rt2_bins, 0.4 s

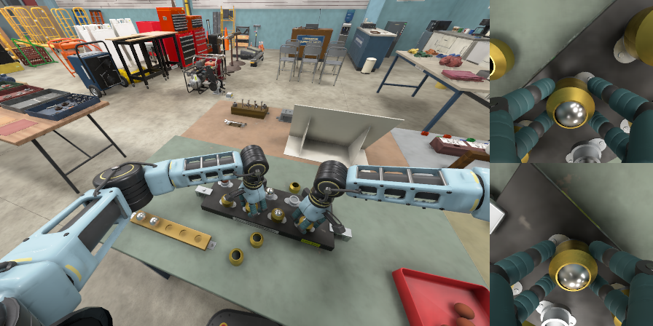R 415 -155 905, 0 0 -100, -54 84 0, 30, tips 20 -22 130, 19 24 131, -19 24 130, -19 -23 130. L 450 30 906, 0 0 -100, 80 60 0, 29, tips 20 22 130, 19 -23 131, -19 -24 131, -19 24 130. Base. Camera 136 11 1419, 72 10 -69, 14 -99 0

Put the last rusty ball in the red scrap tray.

0 130 132 155 128 127 128 155 128 125 128 128 131 128 128 131 129 128 126 128 127 131 155 128 128 128 164 128 130 128 128 126 128 128 126 128 128 128 128 128 128 128
